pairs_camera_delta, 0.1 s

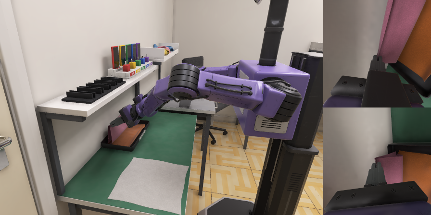R -199 15 1167, -85 39 34, 48 85 21, 2. L -234 79 968, -85 39 34, 48 85 21, 2. Base. Camera 1254, 2 -94 -35

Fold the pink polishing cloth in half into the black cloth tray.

R: position x=+9 y=+13 z=+3 rotation rx=-0.6 ry=+0.5 rz=-1.3 grip=-2 | L: position x=+14 y=+14 z=+2 rotation rx=-0.7 ry=+0.7 rz=-1.8 grip=-2 | base forward=+0 left=+0 turn_left=+0.0
